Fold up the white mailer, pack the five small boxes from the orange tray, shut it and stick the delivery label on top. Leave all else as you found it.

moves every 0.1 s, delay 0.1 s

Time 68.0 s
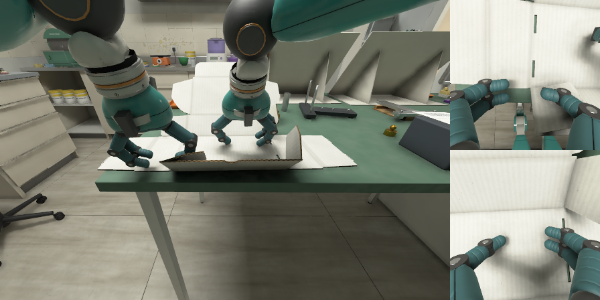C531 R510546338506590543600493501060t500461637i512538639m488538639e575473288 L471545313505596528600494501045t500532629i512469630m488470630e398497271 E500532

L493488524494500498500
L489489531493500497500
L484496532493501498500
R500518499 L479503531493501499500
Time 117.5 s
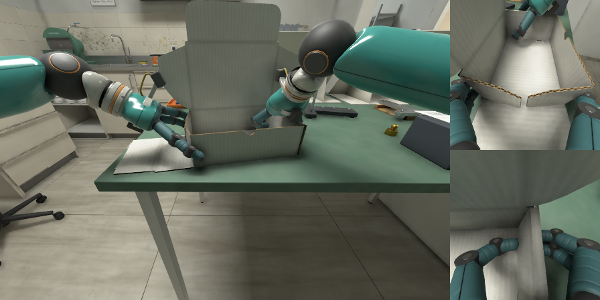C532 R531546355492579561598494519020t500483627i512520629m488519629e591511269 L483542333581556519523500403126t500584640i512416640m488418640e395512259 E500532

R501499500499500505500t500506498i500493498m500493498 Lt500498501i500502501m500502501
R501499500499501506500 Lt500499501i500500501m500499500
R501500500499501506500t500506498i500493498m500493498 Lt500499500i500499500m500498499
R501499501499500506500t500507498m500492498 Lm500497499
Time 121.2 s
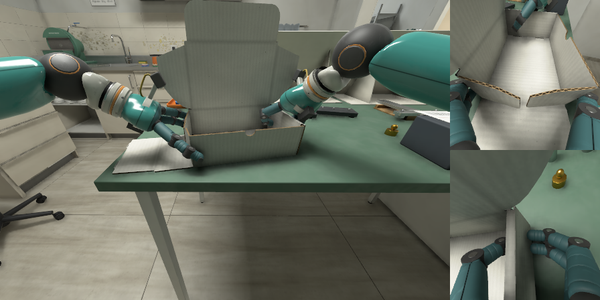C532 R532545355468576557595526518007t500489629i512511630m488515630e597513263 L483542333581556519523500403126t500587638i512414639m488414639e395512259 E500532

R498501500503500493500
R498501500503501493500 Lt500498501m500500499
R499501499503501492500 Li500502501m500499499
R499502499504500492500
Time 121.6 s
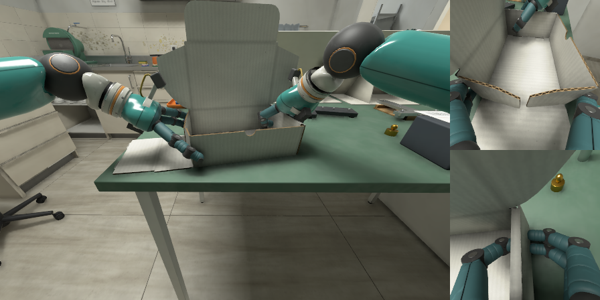C532 R532546355478576560597514519005t500490629i512511630m488513630e595513265 L483542333581556519523500403126t500587638i512413639m488415639e395512259 E500532

R499502499504500492500
R499502499503500493500 Lt500497502i500503502m500500501
Lt500496502i500504502m500501501
R499502500500500499500
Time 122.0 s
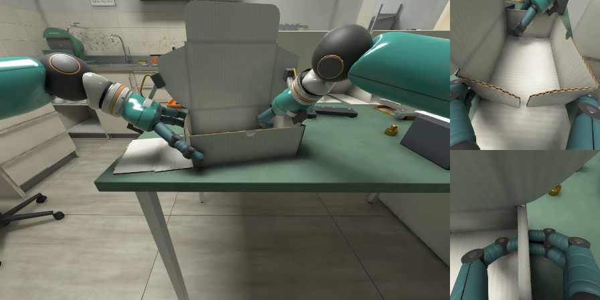C532 R532546355487575565598501519004t500490628i512511630m488511630e594513265 L483542333581556519523500403126t500587638i512413639m488413638e395512259 E500532

Lt500497502i500503502m500501500
hold
R499503499m500490494 Li500504502
R499505499 Lt500498501i500504502
R499508500t500509495i500493496m500491495 Li500503501m500499499
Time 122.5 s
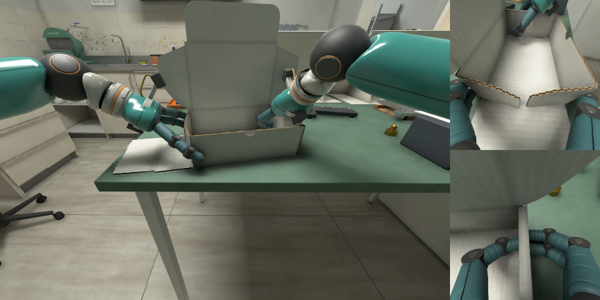C532 R532546355488575565598500519004t500490628i512511630m488511630e594513266 L483542333581556519523500403126t500587638i512414639m488415639e395513259 E500532

R499511499 Lt500498501i500502501
R499514499t500508495
R500516499 Lt500497502i500504503m500501501
R500518499m500492497 Lt500496502i500505503m500502501
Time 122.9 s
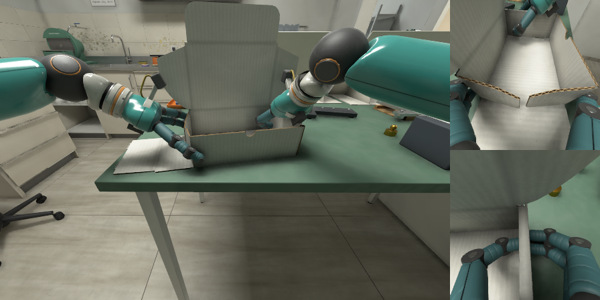C532 R532546356487575565598500519005t500490628i512512629m488512629e593513266 L483543333581556519523500403126t500586638i512413638m488414638e395513259 E500532

hold
R500518499
Lt500498501
Lm500503502
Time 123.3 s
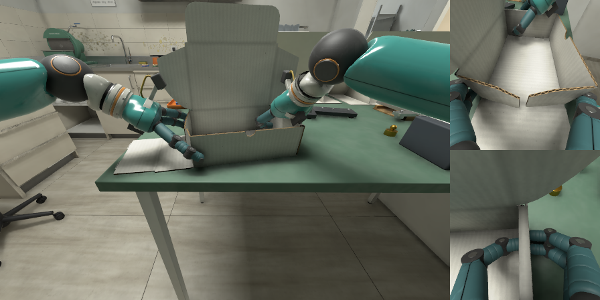C531 R532546356487575565598500519005t500490627i512512629m488512629e593513266 L483543333581556519523500403126t500585639i512413639m488415639e395513259 E500532

R500516499
R500514499 Li500504502
R501511499 Lm500503502
R501508499
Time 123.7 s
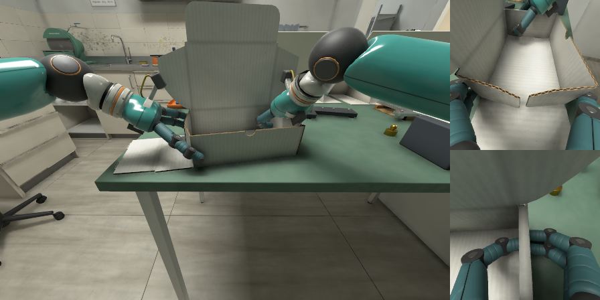C532 R532546356487576564598500519005t500490627i512512629m488512629e593513266 L483543333581556519523500403126t500585639i512414639m488416640e395513259 E500532

R502506499
R502503499 L503499501500502500500i500503502m500502501
R503501499 L505499502500503500500i500502501m500501500
R505501497501502500500 L507500503500504500500t500498501
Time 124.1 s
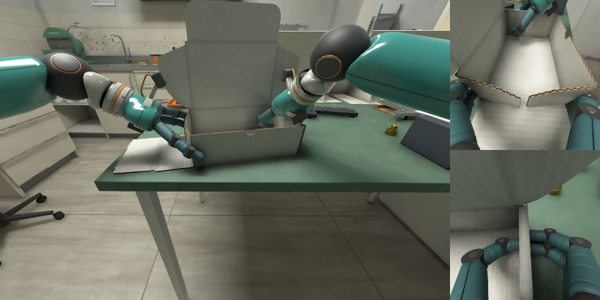C532 R532546355487576564598500519004t500490628i512512630m488512630e594513266 L484542333581556518522500402126t500585639i512414639m488417640e395512259 E500532

R506502496501503500500 L508500502500504500500i500502501
R506502495501503500500 L508500501500504500500
R506502495500503500500 L507500501500504500500t500498502i500503502m500502502
R506502495500503500500 L507500502500504500500
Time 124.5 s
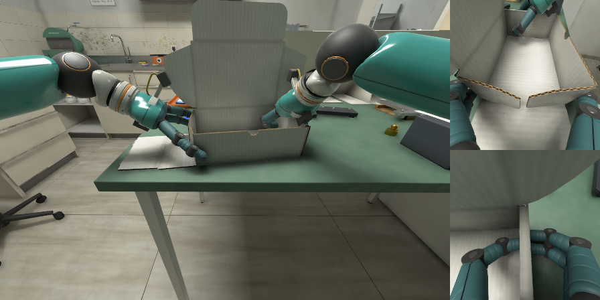C532 R535546354490575565599500516004t500490628i512512630m488512630e595514264 L486542334581556515518500402126t500585639i512413638m488416640e398512261 E500532

R506502495500504500500 L507501502500504500500
R506502495500504500500 L508501501500504500500t500496502m500503502
R506502495500503500500 L508501501500504500500t500496502i500502502m500502501
R506502494500503500500 L508501502500504500500t500497501i500502501m500501500
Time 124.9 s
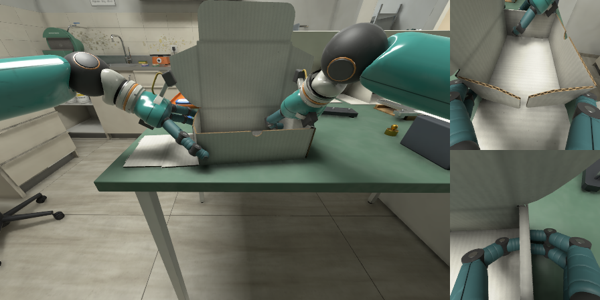C532 R539546352494576565600500510004t500490628i512512630m488512630e596515263 L488542334582556510512500401126t500585639i512413639m488416641e401512264 E500532

R506502494500503500500e505500496 L507501501500504500500i500502501m500500499
R506502495500503500500e505500497 Lt500499501m500499499
R505502496500503500500e503501497 L503500500
R503502497 Lt500498501i500503502
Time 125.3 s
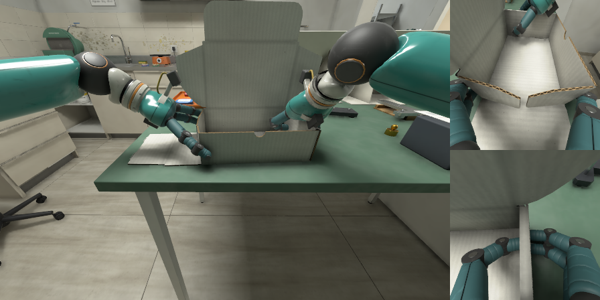C532 R541546350496575565600500506004t500490628i512512630m488512630e598515261 L490542335583556507508500400126t500585639i512413639m488416640e404511266 E500532

Rt500507495i500493496 Lt500498501m500499499
Rt500505497i500494497m500494497
Ri500495497 Lt500499501i500502501m500499499
R500503500t500507496i500493497m500493497 Lm500499500
R500505500t500508495i500492496m500492496 Lm500499500
R500508500 Lt500499501
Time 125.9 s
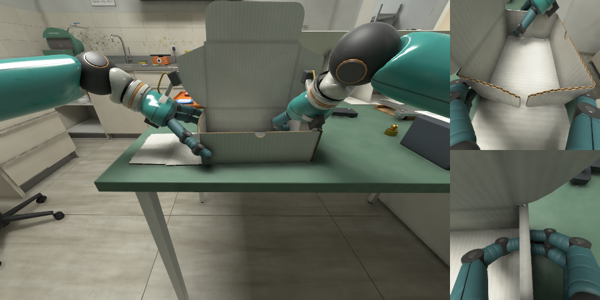C532 R542546350497576565600500504005t500490628i512512630m488512630e599515261 L490542335583556507508500400126t500586639i512414639m488414639e404511266 E500532

R501511500t500509495i500491496m500491496
R501513499
R501515499
R501516499
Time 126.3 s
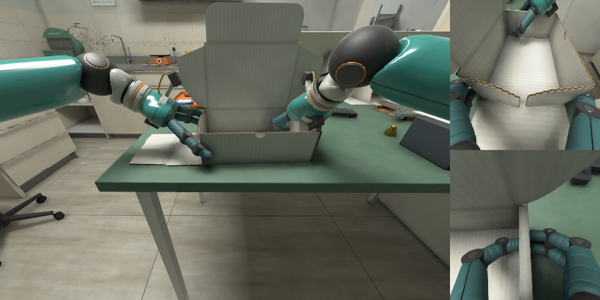C532 R542546350497575566600500504004t500490628i512512630m488512629e599515261 L490543335583556507508500400126t500586639i512413639m488414639e404512266 E500532

Li500502501
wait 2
R501516499 Lt500499500i500502501
Lt500499500i500501500
R501517499 L501498502t500501499i500499499m500499499
L499497502t500503498i500498498m500497498
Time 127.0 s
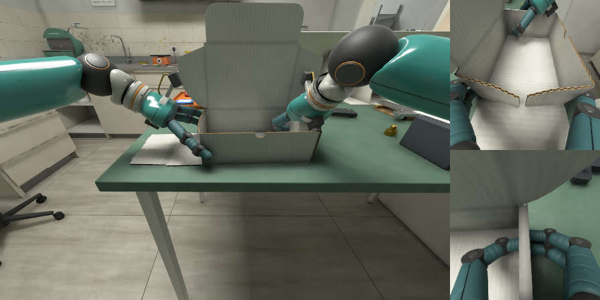C531 R542546350497575566600500504004t500490628i512512629m488512629e598515261 L490543335583556506508500400126t500585639i512412638m488414639e404512266 E500532

R501516499 L494495501t500505497i500496498m500496497
L487494501t500508494i500494496m500494495
L479491501t500509493i500494496m500493495
L472488501t500506495m500495497
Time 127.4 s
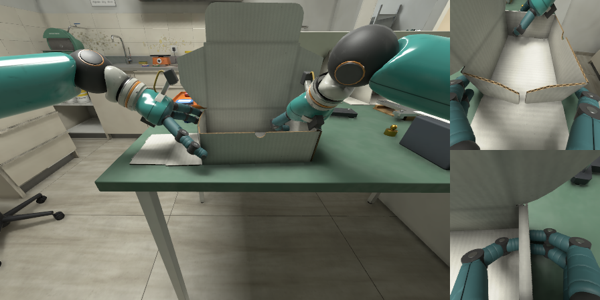C532 R542546350497576565600500504004t500490628i512512629m488512629e598515261 L487541334582556507508500400126t500590636i512409636m488410636e402511266 E500532

L469488501i500498499
L471490500499499500500t500494505i500505503m500505504
L477493500495492503500t500487510i500512509m500512509
L482495500490485507500t500487509i500512508m500512508
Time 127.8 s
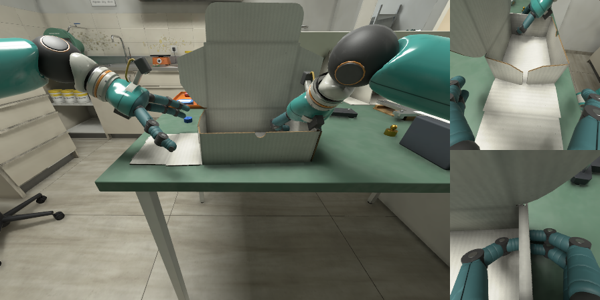C532 R542546350497576566600500504004t500490628i512512629m488512629e598515261 L475536334582556507509500400126t500595632i512406633m488406634e395508262 E500532

L485498500486479510500t500485509i500512508m500511507
L486498501484475512500t500487506i500514507m500515507
L486499500483474512500t500490504i500513505m500513505
R501517499 L486499500483475512500t500493502i500512504m500511504
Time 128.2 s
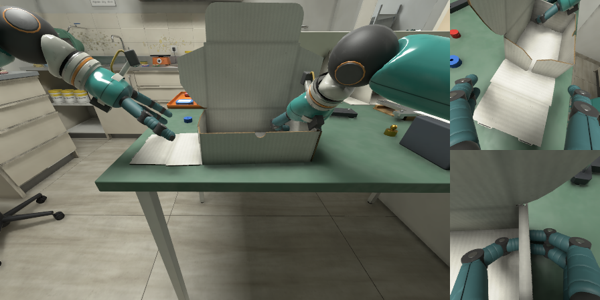C531 R542546350497575566600500504004t500490628i512512629m488512629e598515261 L467535334570569518539485409126t500578644i512420643m488420643e387501260 E500532

L486500500483475512500i500510501m500510501e496476509
L486499501484474513500t500497500i500514500m500513500
L485499502483474513500t500496500i500512500m500512500
L486499502483474512500t500491500i500512500m500511500
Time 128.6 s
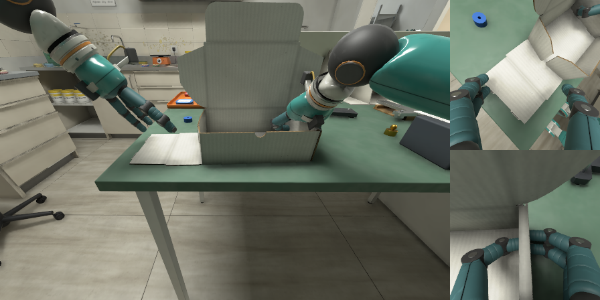C531 R542546350497575566600500504004t500490628i512512629m488512629e599515261 L460535333547586522573476436118t500571646i512435647m488436647e385491263 E500532

L486500502483474512500t500490500i500513500m500512500
L486500502484474512500t500490500i500513500m500512500
L487500502485476512500t500492499i500512500m500512500
L489500502486479511500t500492499i500505500m500510500
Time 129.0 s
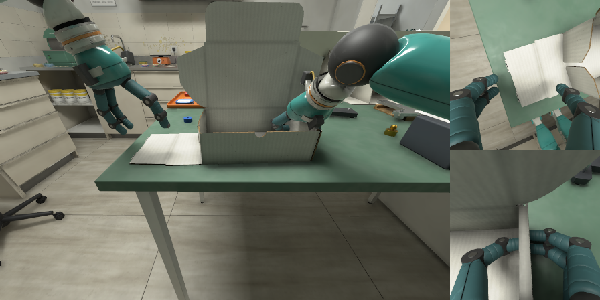C531 R542546350497575566600500504004t500490628i512512629m488512629e598515261 L453534333523596513595480476092t500560646i512451646m488450647e390485270 E500532

L492500502490485508500t500492500i500505500m500505500
L495501502493490505500t500490500i500504500m500504500
L497502501t500489500
L499501501499499501500t500499500i500502500m500502500
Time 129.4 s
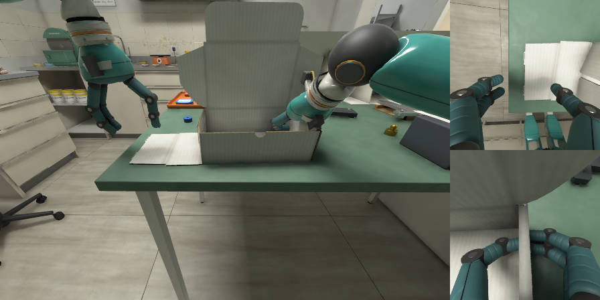C532 R542546350497575566600500504004t500490628i512512629m488512629e598515261 L449534333510599502599490501077t500552645i512457646m488458647e396483275 E500532

Lt500493500i500508499m500509499
Lt500496500i500501500m500501500
Lt500491500i500505500m500505500
Lt500498500i500497501m500496501
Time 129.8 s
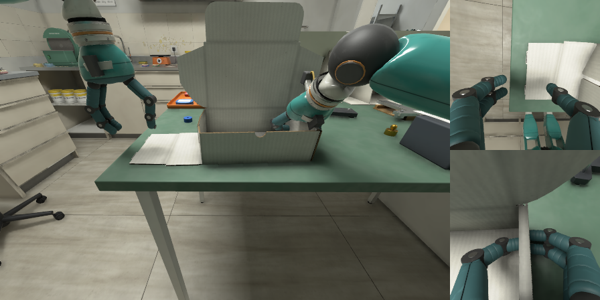C532 R542546350497575566600500504004t500490628i512512629m488512629e598515261 L448534333509600500600491504062t500543646i512463646m488464646e396483275 E500532

L501501502m500497500
L501501503
hold
hold
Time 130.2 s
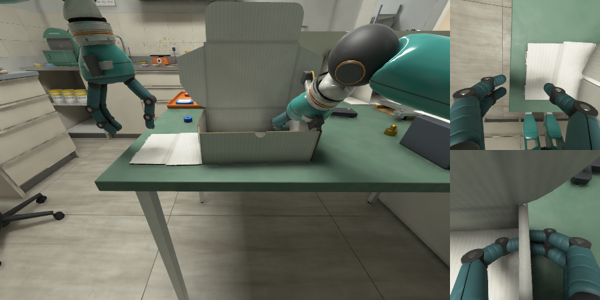C531 R542546350497575566600500504004t500490628i512512629m488512629e598515261 L448534333509600501600491503062t500540646i512461647m488461647e397483275 E500532

hold
Lt500502500i500498500m500498500
Lt500511502i500490501m500490502
Lt500523503i500480502m500482502
Lt500528501i500470500m500472501
Lt500522499i500478499
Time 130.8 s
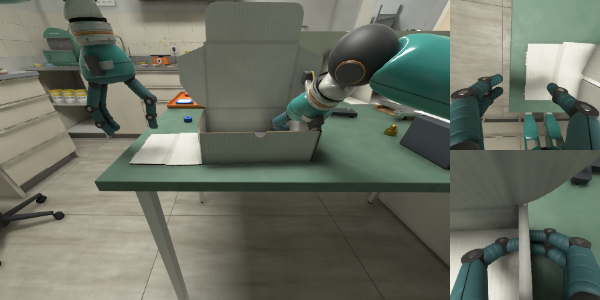C532 R542546350497575566600500504004t500490628i512512629m488512629e598515261 L448534333509600501600491503073t500546647i512456648m488455648e397483275 E500532

Li500484498m500484498
Lt500508497m500492498
hold
Lt500503499
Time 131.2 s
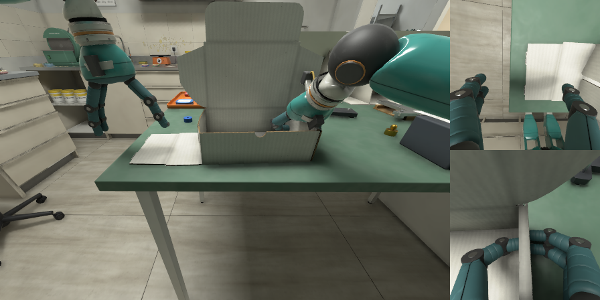C532 R542546350497575566600500504004t500490628i512512629m488512629e598515261 L448534333509600501600491503126t500572647i512427647m488429647e397483275 E500532

L500502501t500492500i500508500m500508500
L501503501t500487501i500512500m500511500
L502504502t500488500m500511499
L502505502t500491499i500509499m500510499
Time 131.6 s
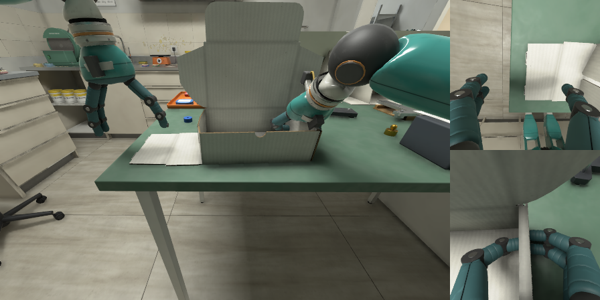C532 R542546350497575566600500504004t500490628i512512629m488512629e599515261 L448535333509600501600491503117t500568646i512434648m488434647e397483275 E500532

L502505501t500493499i500510499m500510499
L502505501t500494500i500510500m500512500
L502505501t500494500i500511500m500512500
L502505501t500494500i500512498m500513496
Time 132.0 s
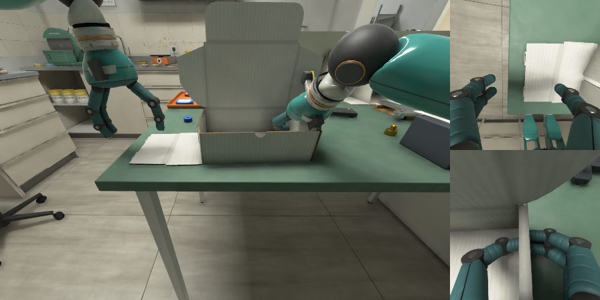C532 R542546350497575566600500504004t500490628i512512629m488512629e598515261 L449536333509600501600491503094t500558645i512446647m488446646e397484275 E500532

L502505501t500493500i500511495m500512492
L502505502t500492500i500512489m500513486
L502505502t500491499i500513486m500511488
L502505501t500491495i500507491m500504493
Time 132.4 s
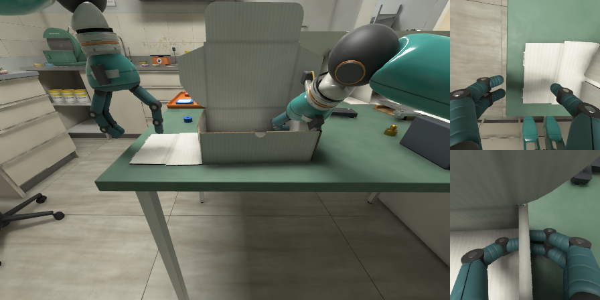C532 R542546350497575566600500504004t500490628i512512629m488512629e598515261 L450538333509600501600491503075t500551646i512458644m488461641e398485275 E500532

L502505501t500491491i500504493m500503496
L502505501t500490488i500502497
L501505502t500489491i500500499m500501499
L501505502499499500500t500491499i500505498m500505498
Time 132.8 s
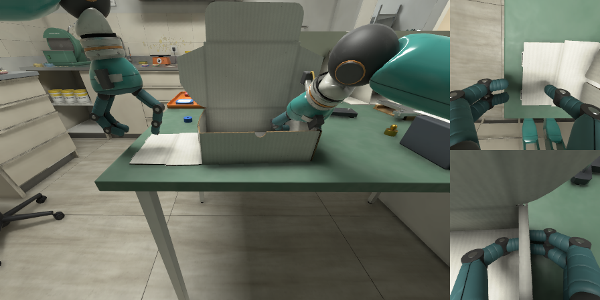C532 R542546350497575566600500504004t500490628i512512629m488512629e598515261 L451540333509600501600491503052t500538638i512469631m488469631e398485275 E500532

L502504501t500501500i500501500m500500501
L502504501t500501496m500499500
L502504502t500500496i500500501m500499500
Lt500495498i500504499m500504499
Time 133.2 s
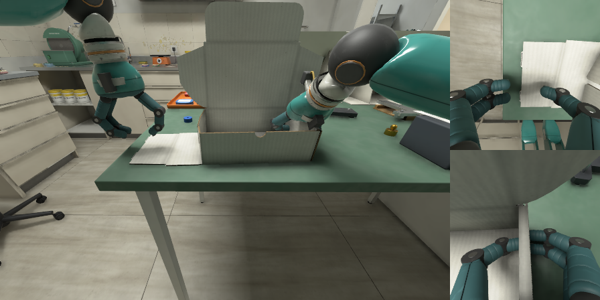C532 R542546350497575566600500504004t500490628i512512629m488512629e598515261 L451541333509600500600491504044t500532635i512471630m488471630e399486276 E500532

Lt500501500i500499500m500501500
L500501501t500500499m500499501
hold
L501505501m500498500
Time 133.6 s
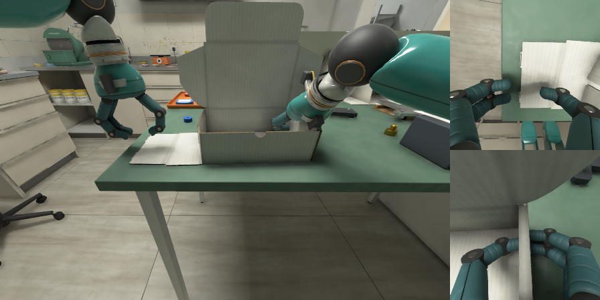C532 R542546350497575566600500504004t500490628i512512629m488512629e598515261 L452542333509600500600491504043t500531631i512471630m488472630e399486276 E500532

L504511502501501500500
L505516502
L504516501500500500500
L503512501
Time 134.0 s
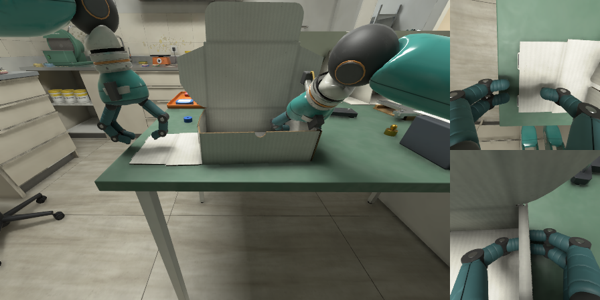C532 R542546350497575566600500504004t500490628i512512629m488512629e598515261 L453545333509600501600491503044t500531630i512470630m488470630e400488276 E500532

hold
L501502502
hold
hold
L500502501
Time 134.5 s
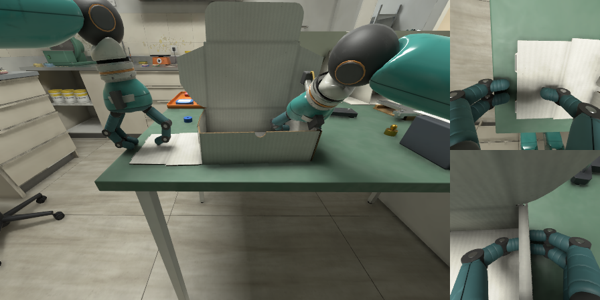C532 R542546350497575566600500504004t500490628i512512629m488512629e598515261 L454548333509600501600491504044t500531630i512470630m488470630e401490275 E500532

L500505501
L500507501
L500507501
L500507501
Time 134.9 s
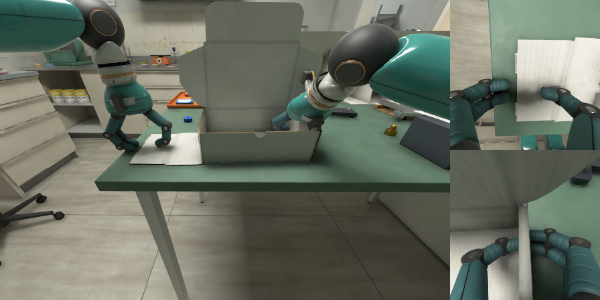C532 R542546350497575566600500504004t500490628i512512629m488512629e599515261 L454550333509600501600491504044t500531630i512470630m488470630e401491275 E500532

L500501501
L501500501i500499501m500499501
hold
hold
hold
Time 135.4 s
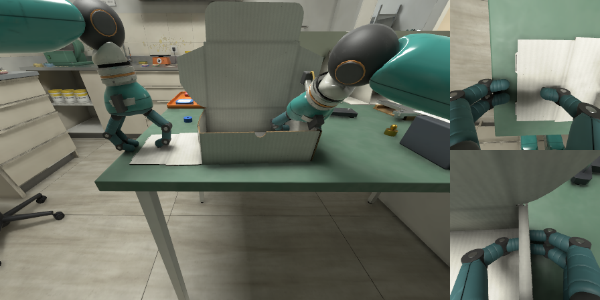C532 R542546350497576565600500504004t500490628i512512629m488512629e598515261 L453550333509600501600491504044t500531630i512470630m488470630e401491275 E500532

L500501502
R501518499 L501501502
L503501502
L505501502
L505501502
L505501502
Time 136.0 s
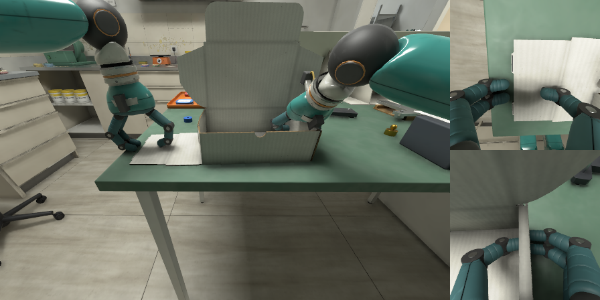C531 R542546350497575566600500504004t500490628i512512629m488512629e598515261 L455550333509600501600491504044t500531630i512470631m488469630e401491276 E500532

L505501501
L506501501
L506501502
L505502502
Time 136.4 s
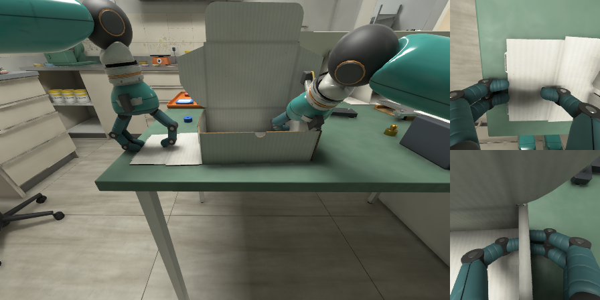C531 R542546350497575566600500504004t500490628i512512629m488512629e598515261 L457550333509600501600491504044t500531630i512469631m488469630e403491276 E500532

Lm500501500
L503502501i500502500
hold
Li500503500m500503500
hold
L504502501i500504500m500504500
L505502501
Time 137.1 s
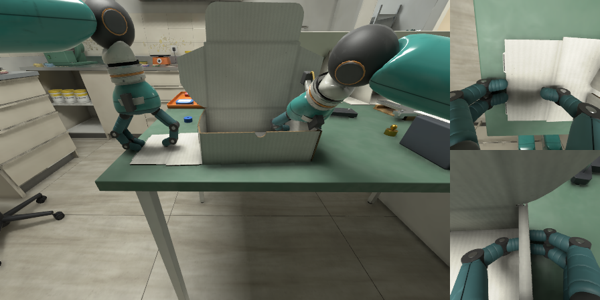C531 R542546350497575566600500504004t500490628i512512629m488512629e599515261 L458549334508600501600492504046t500531630i512467631m488468631e404491277 E500532

L505503501i500505499
L505503501m500505499
Li500506499m500506499
hold
Li500507499m500507499
Li500507499
L505502501i500508498
L504499501499501498500m500508499
L503495501m500508498
